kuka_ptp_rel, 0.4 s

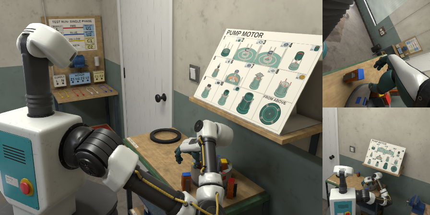R joints 22 50 117 95 -86 -61, 464 -259 116, 30 16 -94, 1 99 17, 50, tips 15 14 124, 24 79 125, 7 79 125, -10 40 66, -21 39 60. Torso joints 326. Base. Camera -445 -608 693, 84 43 -33, 45 -89 -1

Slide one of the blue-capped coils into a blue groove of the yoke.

PTP_REL {A1 4.62, A2 -2.84, A3 -6.08, A4 8.21, A5 -18.46, A6 -22.76}
GRIP(49.8)
